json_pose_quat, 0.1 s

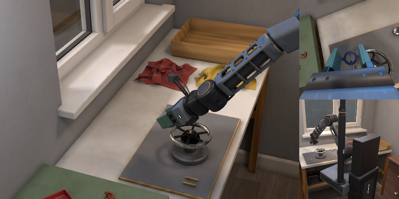R 625 -39 182, 66 -37 -65, -49 -87 0, 47. Base. Camera 649 1196 1018, 2 -85 -53, -100 -2 -1
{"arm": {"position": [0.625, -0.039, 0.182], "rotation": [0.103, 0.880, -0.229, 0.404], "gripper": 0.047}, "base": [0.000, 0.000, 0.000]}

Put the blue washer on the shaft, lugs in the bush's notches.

{"arm": {"position": [0.587, -0.060, 0.174], "rotation": [0.092, 0.885, -0.205, 0.407], "gripper": 0.024}}
